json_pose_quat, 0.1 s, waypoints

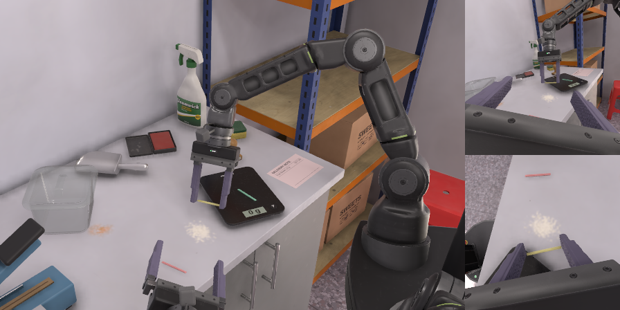R 524 -184 66, 9 40 -91, 98 -20 0, 64. L 524 127 172, 8 -99 -7, -93 -5 -36, 110. Camera 412 804 861, 5 -83 -55, -100 -8 4
{"right": {"position": [0.524, -0.184, 0.066], "rotation": [0.130, -0.758, -0.618, -0.162], "gripper": 0.064}, "left": {"position": [0.524, 0.127, 0.172], "rotation": [0.361, 0.436, -0.587, 0.579], "gripper": 0.110}}

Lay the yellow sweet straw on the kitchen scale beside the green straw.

{"right": {"position": [0.487, -0.225, 0.068], "rotation": [0.156, -0.794, -0.541, -0.231]}, "left": {"position": [0.525, 0.127, 0.172], "rotation": [0.360, 0.436, -0.587, 0.579]}}
